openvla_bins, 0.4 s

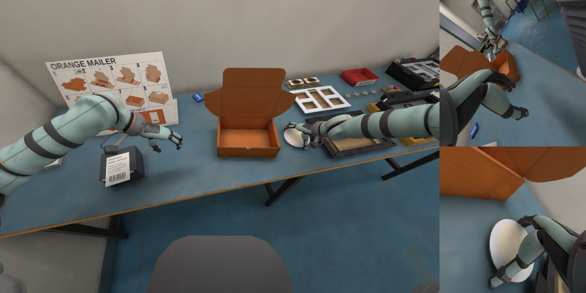R 338 -34 688, -1 53 85, -44 -76 48, 81, tips 12 -24 95, 18 100 97, 4 101 99. L -169 6 500, 3 54 84, -98 20 -9, 50, tips 12 -8 105, 18 -70 105, 4 -70 105. Base. Head 0 46. Camera 554, 0 -56 -83

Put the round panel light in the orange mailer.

120 181 92 129 124 124 255 128 128 128 128 128 128 128 128 128 128 128 128 128 128 128 157 128 128 128 128 128 128 128 128 128 128 128 128 128 128
